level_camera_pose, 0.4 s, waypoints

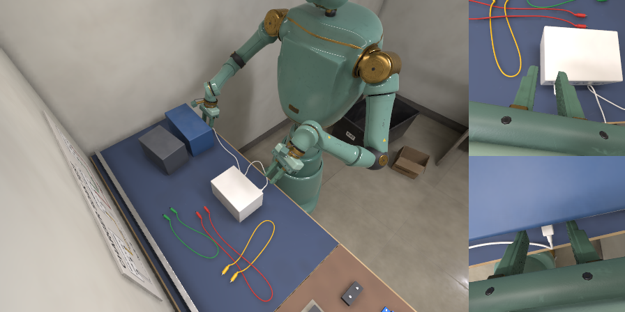R -175 904 955, -22 96 -17, -60 0 80, 50. L 107 763 518, -57 76 -30, -48 0 88, 24. Base. Camera 1778, -3 77 63, 100 3 0
R456726489478596483440500580050 L527691380443576470452500588024 B500500500

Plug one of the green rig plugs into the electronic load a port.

R458700490478596484440500580050
